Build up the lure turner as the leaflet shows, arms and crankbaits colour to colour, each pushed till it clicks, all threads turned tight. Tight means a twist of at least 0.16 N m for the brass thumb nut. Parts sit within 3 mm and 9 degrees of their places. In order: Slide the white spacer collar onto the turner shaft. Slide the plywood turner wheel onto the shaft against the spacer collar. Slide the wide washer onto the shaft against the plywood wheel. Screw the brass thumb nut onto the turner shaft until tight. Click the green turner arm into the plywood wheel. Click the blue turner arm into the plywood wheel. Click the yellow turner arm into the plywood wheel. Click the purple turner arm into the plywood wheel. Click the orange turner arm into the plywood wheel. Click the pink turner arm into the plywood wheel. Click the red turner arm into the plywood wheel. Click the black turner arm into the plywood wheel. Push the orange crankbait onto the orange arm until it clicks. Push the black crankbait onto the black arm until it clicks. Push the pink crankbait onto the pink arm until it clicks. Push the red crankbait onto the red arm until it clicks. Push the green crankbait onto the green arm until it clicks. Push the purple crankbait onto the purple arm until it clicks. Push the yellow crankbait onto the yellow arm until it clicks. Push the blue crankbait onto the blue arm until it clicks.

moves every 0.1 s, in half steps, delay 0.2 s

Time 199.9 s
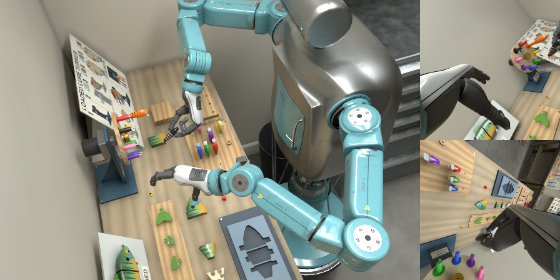C551 R457737457420553472553542426005t515532624i516559625m506545563e474700557 L463727398450586511583551480096t515512623i521394624m504394625e567707345

R485478510453516525500
R485478510453512525500
R483480508458510524500
R481484505461508521500
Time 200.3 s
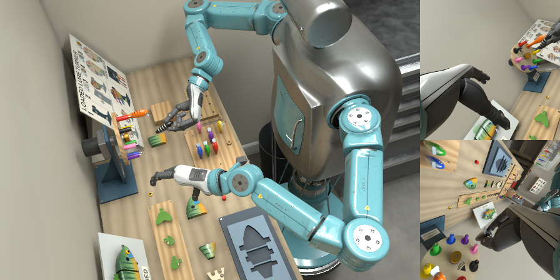C551 R454731459409528468538522410005t515532624i516559625m506545563e478713566 L463727398450586511583551480096t515512623i521394624m504394625e567707345

R474488500467508519500
R466492496471506515500
R464494493477504513500
R465498492485502510500
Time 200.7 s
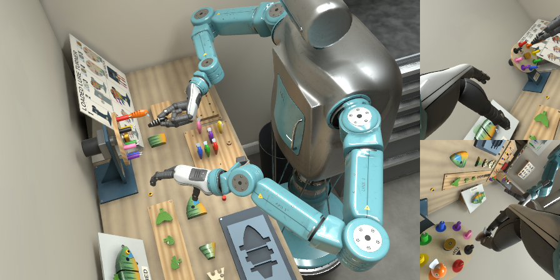C551 R449728459405508469531503405005t515532624i516559625m506545563e484726569 L463727398450586510583551480096t515512623i521394624m504394625e567707345

R474500493
R486500496497500503500
R493500498
R497500500
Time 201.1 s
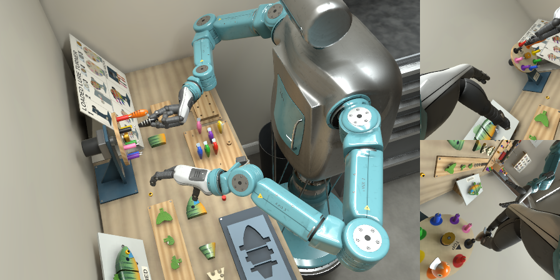C551 R443727458405502469531497405005t515532624i516559625m506545563e485730568 L463727398450586510583551480096t515512623i521394624m504394625e567707345

hold
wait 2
R500500500497502500500
R500502497493504501500
R499502493489506499500
